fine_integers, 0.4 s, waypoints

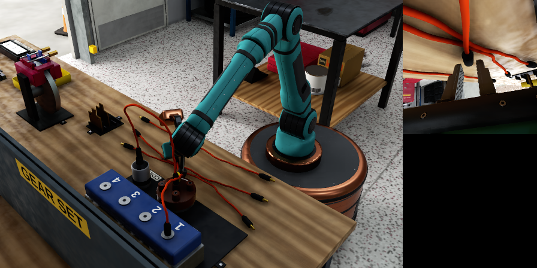R 715 233 29, -6 -68 -74, 100 -8 0, 22. Camera 1065 1336 929, -30 -76 -58, -93 38 -1
71475,23350,2912,18684,17214,-7299,2204

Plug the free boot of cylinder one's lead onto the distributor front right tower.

71446,23352,2122,18743,17113,-7392,2204
